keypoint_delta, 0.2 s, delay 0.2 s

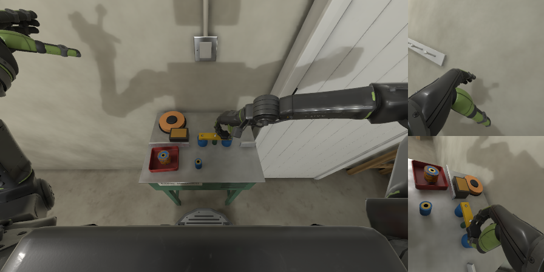R 85 458 336, 1 100 -1, -72 1 69, 30, tips 15 23 124, 25 68 125, 6 68 125, -10 41 57, -21 41 52. L -345 119 366, 38 30 88, 77 43 -48, 96, tips 15 12 123, 21 -106 124, 4 -106 125, -13 -107 122, -28 -104 102. Base. Head 0 54. Camera 561, 0 81 58, 100 0 0

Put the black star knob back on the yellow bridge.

R469501524488501512509500491t505541482i496477492m499479491r499503498l500501499 L500500499499500501499500501 B500500500
